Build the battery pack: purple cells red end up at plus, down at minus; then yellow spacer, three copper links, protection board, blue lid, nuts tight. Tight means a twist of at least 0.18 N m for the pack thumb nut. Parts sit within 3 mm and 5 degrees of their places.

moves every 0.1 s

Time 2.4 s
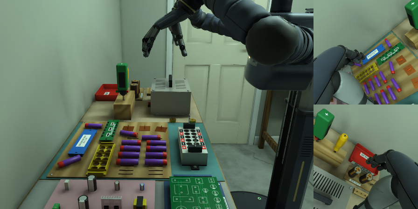C521 R509538546500600500400500507096t515488623i521606624m504606625r487607622l472604602e559515617 L507534451500600500600500494096t515512623i521394624m504396625r487393622l472396602e557517378

Li496500500m500547483r500546492l502524507
Li495500500m502556459r502561468l506556494
Lm502540454r503551450l507561465
Li498500500m502516466r502522454l505538452
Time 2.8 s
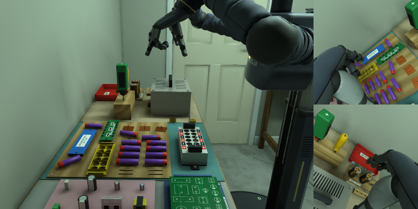C521 R509538546500600500400500507096t515488623i521606624m504606625r487607622l472604602e559515617 L507534451500600500600500494072t515512623i516396624m506455583r490459583l478459585e557517378

Lr501505474l501510466
Lr500500491l500500488
L500500500t500499500i500502500r500500497l500500495
L493502503499504500500t500490501i500510501
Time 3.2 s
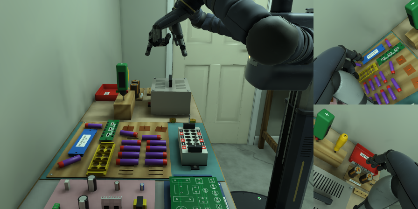C521 R509538546500600500400500507096t515488623i521606624m504606625r487607622l472604602e559515617 L507534451500600500600500493070t515511623i516397624m506456574r490460567l478461561e557517378

L483506506497509500500t500487501i500512501
L471512511495515501500t500485501i500515501
L460517515493521502500t500487500i500514500
L456521517492524503500t500487500i500513500
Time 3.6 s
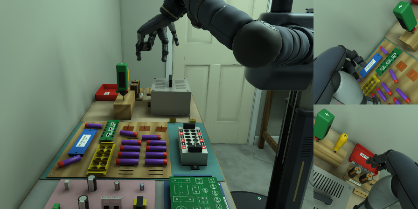C521 R509538546500600500400500507096t515488623i521606624m504606625r487607622l472604602e559515617 L493540456498600491595499468043t515494624i516415625m506456574r490460566l478461560e551519383

L456524517493525504500t500487500i500512500
L457527516493526504500t500488500i500512500
L459528514493526505500t500490500i500512500e485510516
L460530514494525506500t500491500i500507500
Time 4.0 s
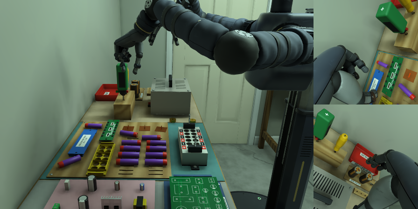C521 R509538546500600500400500507096t515488623i521606624m504606625r487607622l472604602e559515617 L474551462487598484576499435022t515480624i516429625m506456574r490460566l478461560e543524390

L462532514495525507500t500492500i500504500
L464536513495525507500t500501500
L466538512496525508500t501492498i501512497m500500498r500499498l501499499
L470541510497525508500t500497500i499502500m500501500r500499500l501500500
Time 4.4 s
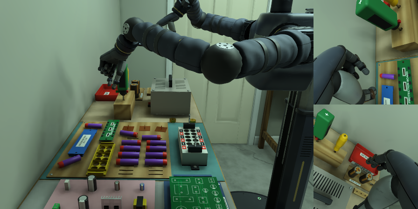C521 R509538546500600500400500507096t515488623i521606624m504606625r487607622l472604602e559515617 L459567468472595484547500412012t516474624i516437624m506456573r490460565l479461559e538532397

L473543509497525508500t500489498i500508498m500500499r500500499l501500499
L477546507498525509500t499503501i499495502
L481549506498525509500t499502501i499497501m500500501r500500501l500500501
L487547503499524508500t500504501m500500501r500500501l500500501
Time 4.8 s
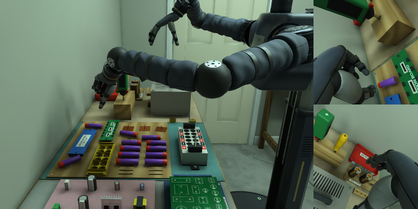C521 R509538546500600500400500507096t515488623i521606624m504606625r487607622l472604602e559515617 L449587471457590495512500401012t515473624i515434626m506457574r490460566l479461559e535543405

L492542502500521507500e500521512
L496532500500516506500e502516508
L499520499500510505500
L501509500500505503500
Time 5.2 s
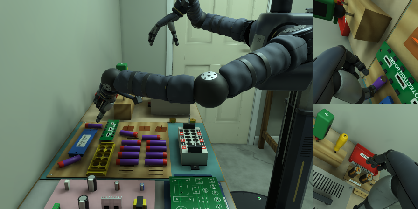C521 R509538546500600500400500507096t515488623i521606624m504606625r487607622l472604602e559515617 L447599471450587504492500400013t515473624i515434626m506457574r490460566l479461560e535551409

L500503500
L500500500
hold
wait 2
L500501498
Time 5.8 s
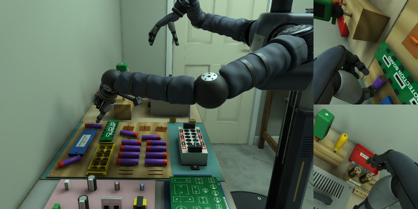C521 R509538546500600500400500507096t515488623i521606624m504606625r487607622l472604602e559515617 L447599471450586505491500400013t515473624i515434626m506457574r490460566l479461560e535552409

L500504496500501499500
L500508497
L500511499
L500513500
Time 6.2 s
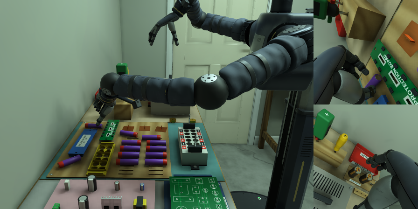C521 R509538546500600500400500507096t515488623i521606624m504606625r487607622l472604602e559515617 L447602470451587505490500400013t515473624i515434626m506457574r490460566l479461560e535553410

L500512500
L501509500
L500506500
hold
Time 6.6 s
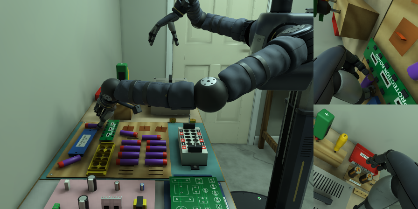C521 R509538546500600500400500507096t515488623i521606624m504606625r487607622l472604602e559515617 L447606470451587505490500400013t515473624i515434626m506457574r490460566l479461560e536555411

hold
L500501500t500496500i500505500
Lt500495500
Li501506500
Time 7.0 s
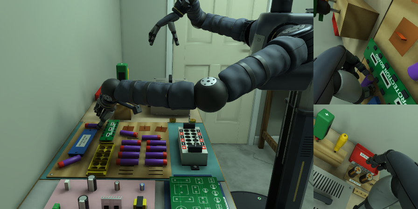C521 R509538546500600500400500507096t515488623i521606624m504606625r487607622l472604602e559515617 L447606470450587505490500400008t515469624i515436626m506457574r490460566l479461560e536555411

Lt500496500i501507500
Lt500496500i501507500
Lt501498499i501505498
L500501499m500500498r500500498l500500498
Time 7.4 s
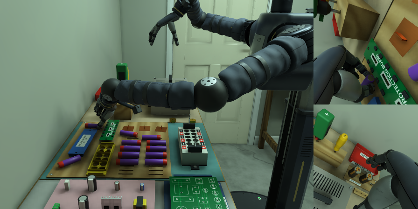C521 R509538546500600500400500507096t515488623i521606624m504606625r487607622l472604602e559515617 L447606471450587505490501400006t515469625i515439626m506457574r490460566l479461560e536555411

L500498499m500500497r500500497
L500492500t500497499
L500485500m500500498r500499498l501499498
L500480500
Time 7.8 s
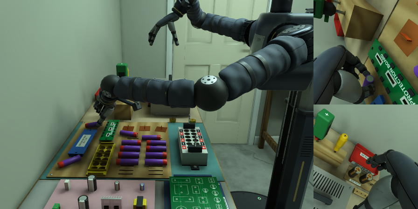C521 R509538546500600500400500507096t515488623i521606624m504606625r487607622l472604602e559515617 L447603470451587505491500400007t515470624i516440625m506456571r490460563l479461557e536554410

L500479500
L500480500
L500487500
hold
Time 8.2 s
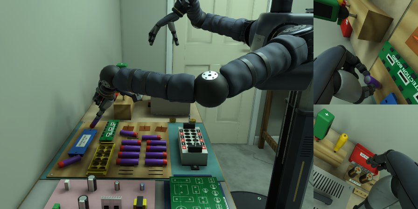C521 R509538546500600500400500507096t515488623i521606624m504606625r487607622l472604602e559515617 L447596470451587505491500400007t515470624i516440625m506456571r490459563l479460556e535551409

hold
hold
L501491500499499500500t501494499m500500499r500500499
L505483499499496498500m500500498l500500499e500487492
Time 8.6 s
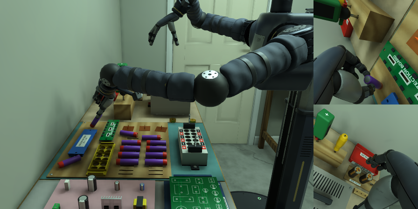C521 R509538546500600500400500507096t515488623i521606624m504606625r487607622l472604602e559515617 L447593470451587504492500400006t515469624i516439625m506456570r490459562l479460556e535550408

L519476494498491495500r500500498
L534476488497487491500i500504499l500500499
L542479484497486490500
L545483483497485489500
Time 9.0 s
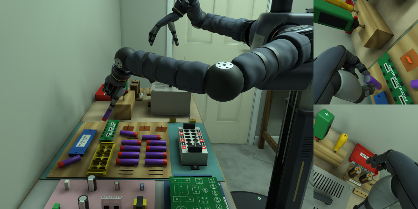C521 R509538546500600500400500507096t515488623i521606624m504606625r487607622l472604602e559515617 L462584464462592492510495401006t516468624i515439625m506456569r490459561l479460555e540543397

L546487483498485489500
L545489483499485489500i501506499m500500499l500500499e521486473
L546492482499484488500t500494499m500500498r500499499
L546492481499484488500t500494498i501507498r500499498
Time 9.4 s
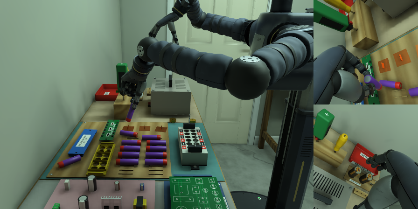C521 R509538546500600500400500507096t515488623i521606624m504606625r487607622l472604602e559515617 L483580457480597483532490406006t515468624i516439626m506456568r490459560l478460554e549537385

L546494481500485489500t500493498m500500498l500499499
L546494482501485489500
L547495482501485488500m500500498l500499499
L546496481502485488500
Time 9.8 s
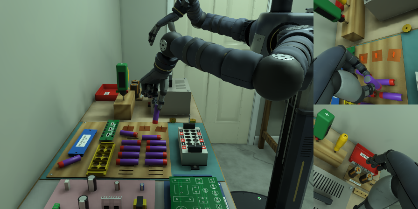C521 R509538546500600500400500507096t515488623i521606624m504606625r487607622l472604602e559515617 L503578449500598482550485415006t515468624i516440625m507456566r490458559l478459553e561534375

L546497480503485489500
L546497481503485489500
L542498483503486490500
L535499485503488491500
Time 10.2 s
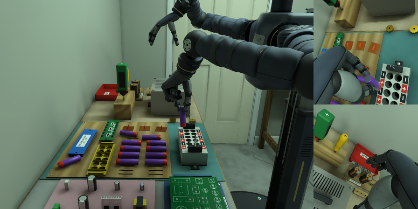C521 R509538545500600500400500507096t515488623i521606624m504606625r487607622l472604602e559515617 L523577441517598489565480426006t515468624i516440625m507456565r490458559l478459553e577531367

L525500489502492494500
L515500494501495496500
L506500497t501495499i501504499m500500501
L501500499l501501501
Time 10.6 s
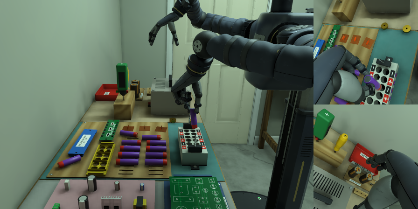C521 R509538546500600500400500507096t515488623i521606624m504606625r487607622l472604602e559515617 L529577438522597492568478430006t515469624i516439625m507456566r490458559l478459553e585530364

Lm500500502r500500501
Li500504499
hold
L501503499501500501500
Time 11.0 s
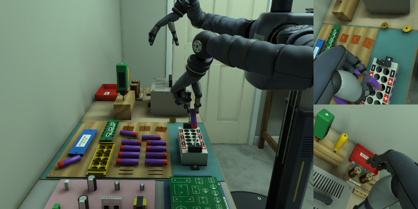C521 R509538546500600500400500507096t515488623i521606624m504606625r487607622l472604602e559515617 L529577438522597492568478430006t515468624i515439626m507456567r490458560l479460554e585530364

L502506498
L502509497501500501500
L502511497
L502512498
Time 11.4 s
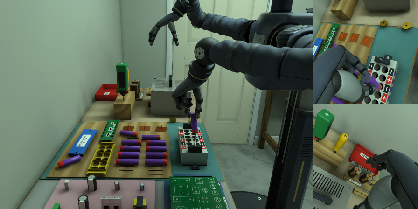C521 R509538546500600500400500507096t515488623i521606624m504606625r487607622l472604602e559515617 L529580437521597493569480430006t515468624i515439626m507456567r490458560l479460554e588529363

L502512498
L500508499
L499504501
L499502503
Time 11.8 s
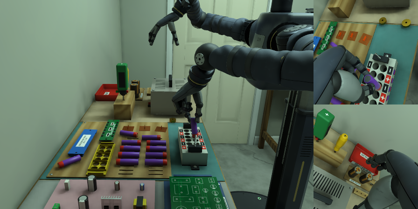C521 R509538546500600500400500507096t515488623i521606624m504606625r487607622l472604602e559515617 L530584437521597493569480430006t515468624i515439626m507456567r490458560l479460554e588530363

L499502502501500501500
L500502501503500502500
L501501499504500502500
L502501496506500503500
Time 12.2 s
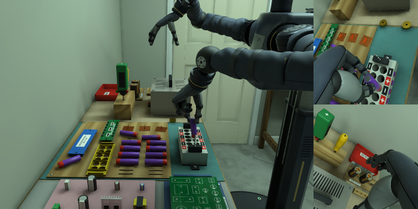C521 R509538546500600500400500507096t515488623i521606624m504606625r487607622l472604602e559515617 L529585438519598497569485429006t515468624i515439626m507456567r490458560l479460554e590530363

L503501494508500504500
L505503493510500505500
L505504493511500506500
L503503495507500504500
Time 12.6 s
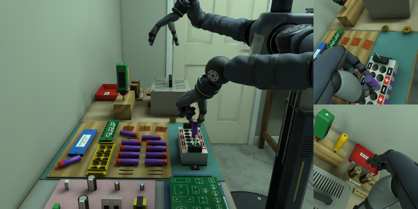C521 R509538546500600500400500507096t515488623i521606624m504606625r487607622l472604602e559515617 L531586435511599511570500428006t515468624i515439626m507456567r490458560l479460554e600526362

hold
hold
hold
L501507499501500500500
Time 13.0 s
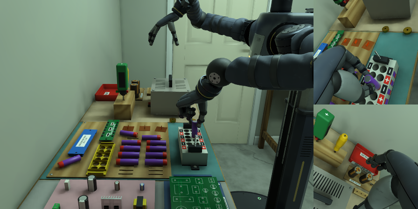C521 R509538546500600500400500507096t515488623i521606624m504606625r487607622l472604602e559515617 L531587435511599512569501428006t515468624i515439626m507456567r490458560l479460554e602525361

L501513498502500501500
L501516498502500501500
L500515499t500497499i500503499
L500510500t500499500i500501500
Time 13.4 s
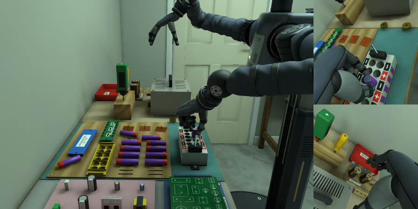C521 R509538546500600500400500507096t515488623i521606624m504606625r487607622l472604602e559515617 L531594434510598514569503428006t515468624i515439626m507456567r490458560l479460554e602525361

Lt500501500i500499500
Lt500502500i500498500
Lt500503500i500497500
Lt500503500i499497500
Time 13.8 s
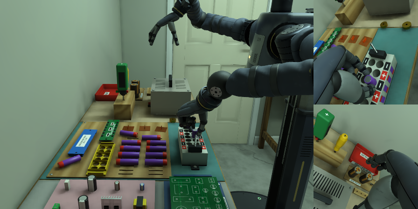C521 R509538546500600500400500507096t515488623i521606624m504606625r487607622l472604602e559515617 L531594434510598514569503428010t515471624i515436626m507456567r490458560l479460554e601526361

Li499497500m500500501r500500501l500500501
Li500498500m500500502r500500502l500500502
Ll500501503
Lm500500502r500500502
Lm500500502r500500502l501501503
Lm500500502l500500502
L500498500m500500502r500500502
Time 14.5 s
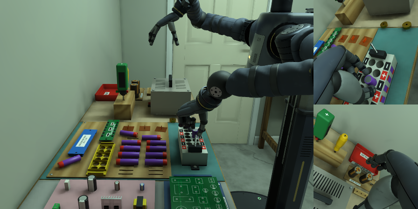C521 R509538546500600500400500507096t515488623i521606624m504606625r487607622l472604602e559515617 L531594434510598514569503428013t515472624i515433626m507456571r490458563l479461558e601526361

L500493500m499500502l500500501
L499488501m499500502
L492484503500504500500m500500502r500501501
L484484505501508499500m500500502
